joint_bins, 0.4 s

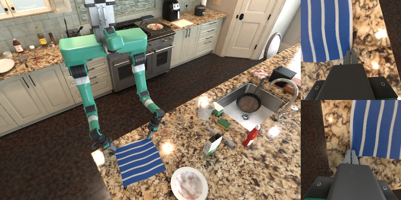R joints 1 7 91 -158 96 90, 311 -117 17, 2 37 -93, 100 2 3, 2. L joints 8 6 92 -158 98 86, 311 154 18, 4 -37 -93, -100 -2 -3, 2. Torso joints 461. Base. Camera 1039 -133 1159, -67 28 -69, 38 92 0

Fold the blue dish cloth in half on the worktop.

130 92 170 128 134 128 11 135 92 169 128 135 123 10 128 128 128 128
